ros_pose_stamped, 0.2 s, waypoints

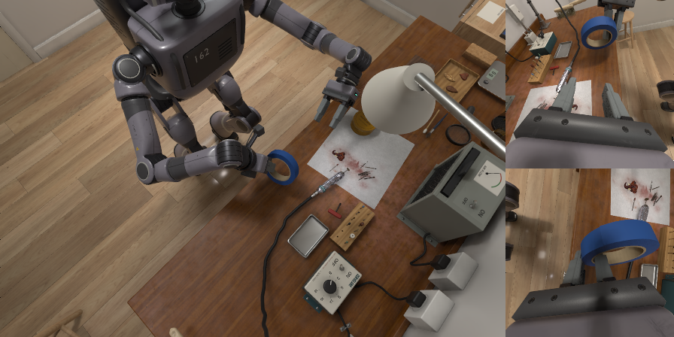R 524 -139 74, 23 50 -84, 88 26 40, 22. L 564 89 120, 20 -85 -49, -92 1 -39, 50. Camera 738 -443 913, -27 29 -92, 72 69 1
right_pose: {position: {x: 0.5239, y: -0.1390, z: 0.0737}, orientation: {x: -0.537, y: -0.793, z: -0.282, w: 0.048}}
right_gripper: {position: 0.0224}
left_pose: {position: {x: 0.5637, y: 0.0888, z: 0.1199}, orientation: {x: 0.535, y: -0.678, z: 0.458, w: 0.214}}
left_gripper: {position: 0.0499}

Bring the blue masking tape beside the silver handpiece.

right_pose: {position: {x: 0.5215, y: -0.0833, z: 0.0731}, orientation: {x: -0.552, y: -0.760, z: -0.329, w: 0.098}}
right_gripper: {position: 0.0000}
left_pose: {position: {x: 0.5817, y: 0.0868, z: 0.1161}, orientation: {x: 0.543, y: -0.685, z: 0.450, w: 0.180}}
